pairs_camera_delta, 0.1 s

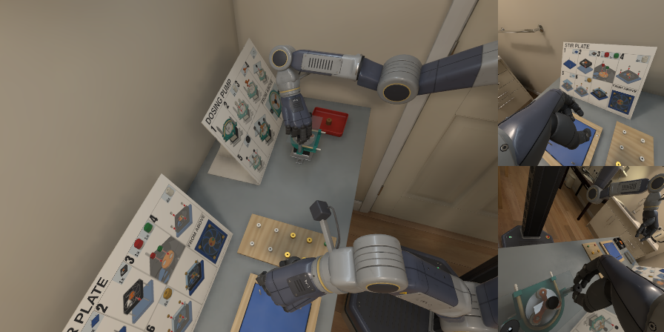R 158 -93 910, 9 59 81, 28 76 -58, 11, tips 15 32 124, 25 59 126, 6 59 125, -10 42 56, -22 42 51. L 52 213 605, -14 18 97, 88 -42 21, 15, tips 15 -26 124, 15 -68 125, 6 -43 74, -10 -40 66, -21 -39 59. Base. Camera 1635, -9 -59 -81

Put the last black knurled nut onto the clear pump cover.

R: position x=+2 y=+3 z=+2 grip=-11 thumb thumb_x=+2 thumb_y=+13 thumb_z=-4 index index_x=-2 index_y=-8 index_z=-3 middle middle_x=+0 middle_y=-6 middle_z=-2 ring ring_x=+0 ring_y=+0 ring_z=+1 little little_x=+0 little_y=+0 little_z=+0 | L: position x=+0 y=+0 z=+0 grip=-1 thumb thumb_x=+0 thumb_y=+0 thumb_z=+0 index index_x=+0 index_y=+1 index_z=+0 middle middle_x=+0 middle_y=+0 middle_z=+0 ring ring_x=+0 ring_y=+0 ring_z=+0 little little_x=+0 little_y=+0 little_z=+0 | base forward=+0 left=+0 turn_left=+0.0
